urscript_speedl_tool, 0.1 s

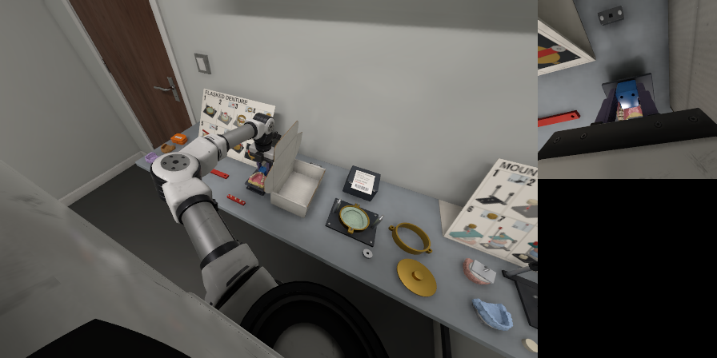R -22 556 576, -1 100 0, 87 0 -49, 34. Base. Head 28 47. Camera 627, 0 73 68, 100 0 0

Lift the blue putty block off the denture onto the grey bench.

speedl(in_tool([0.000, 0.000, 0.000, 0.00, 0.00, 0.00]), a=5)
rq_move(189)
set_base([0.000, 0.000, 0.00])
set_head([0.00, 0.00])
